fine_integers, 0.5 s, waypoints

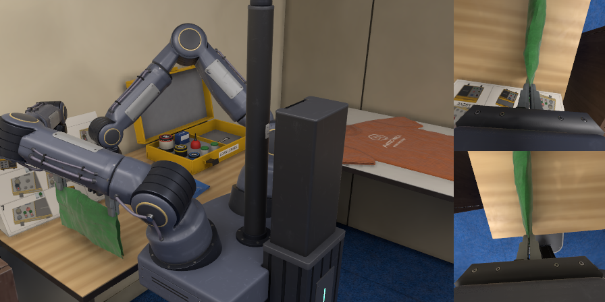R 342 130 149, 0 0 -100, 0 -100 0, 2. L 583 131 148, 0 0 -100, 0 100 0, 2. Base. Camera -585 792 778, 58 -72 -38, -77 -63 0
34181,13004,14862,-31394,-6,-13,218,58299,13092,14841,-65,31403,4,201,0,0,0

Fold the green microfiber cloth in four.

34184,10999,13516,-31397,-16,-13,0,58363,11134,13525,-73,31403,-5,100,5,-22,0
